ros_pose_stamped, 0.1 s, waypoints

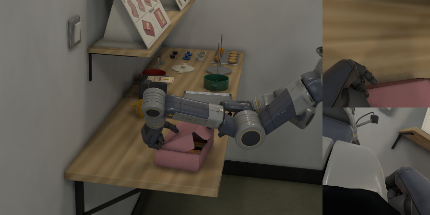R 423 201 115, 51 24 -83, 85 4 53, 15, tips 15 25 125, 15 68 125, 7 43 74, -10 41 66, -21 39 59. L 576 244 81, -38 -76 -53, -77 -5 64, 38, tips 15 -10 124, 15 -84 126, 7 -43 74, -10 -40 67, -21 -39 60. Base. Camera 37 1744 799, 33 -87 -36, -93 -36 2
right_pose: {position: {x: 0.4228, y: 0.2014, z: 0.1151}, orientation: {x: 0.638, y: 0.712, z: 0.268, w: 0.115}}
right_gripper: {position: 0.0151}
right_thumb: {thumb_x: 0.0152, thumb_y: 0.0254, thumb_z: 0.1246}
right_index: {index_x: 0.0152, index_y: 0.0679, index_z: 0.1253}
right_middle: {middle_x: 0.0065, middle_y: 0.0432, middle_z: 0.0738}
right_ring: {ring_x: -0.0095, ring_y: 0.0408, ring_z: 0.0659}
right_little: {little_x: -0.0214, little_y: 0.0395, little_z: 0.0591}
left_pose: {position: {x: 0.5757, y: 0.2437, z: 0.0812}, orientation: {x: 0.723, y: -0.491, z: 0.064, w: 0.483}}
left_gripper: {position: 0.0382}
left_thumb: {thumb_x: 0.0150, thumb_y: -0.0103, thumb_z: 0.1243}
left_index: {index_x: 0.0150, index_y: -0.0836, index_z: 0.1257}
left_middle: {middle_x: 0.0065, middle_y: -0.0434, middle_z: 0.0739}
left_ring: {ring_x: -0.0099, ring_y: -0.0402, ring_z: 0.0667}
left_little: {little_x: -0.0205, little_y: -0.0390, little_z: 0.0598}
base: {forward: 0.0000, left: 0.0000, turn_left: 0.000}

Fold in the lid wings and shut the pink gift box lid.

right_pose: {position: {x: 0.4386, y: 0.2021, z: 0.0851}, orientation: {x: 0.630, y: 0.722, z: 0.266, w: 0.108}}
right_gripper: {position: 0.0150}
right_thumb: {thumb_x: 0.0153, thumb_y: 0.0254, thumb_z: 0.1246}
right_index: {index_x: 0.0148, index_y: 0.0690, index_z: 0.1255}
right_middle: {middle_x: 0.0064, middle_y: 0.0435, middle_z: 0.0731}
right_ring: {ring_x: -0.0095, ring_y: 0.0408, ring_z: 0.0661}
right_little: {little_x: -0.0210, little_y: 0.0395, little_z: 0.0583}
left_pose: {position: {x: 0.5720, y: 0.2423, z: 0.0752}, orientation: {x: 0.720, y: -0.493, z: 0.070, w: 0.483}}
left_gripper: {position: 0.0381}
left_thumb: {thumb_x: 0.0148, thumb_y: -0.0104, thumb_z: 0.1243}
left_middle: {middle_x: 0.0062, middle_y: -0.0434, middle_z: 0.0731}
left_ring: {ring_x: -0.0099, ring_y: -0.0408, ring_z: 0.0659}
left_little: {little_x: -0.0210, little_y: -0.0392, little_z: 0.0612}
base: {forward: 0.0001, left: 0.0002, turn_left: 0.000}
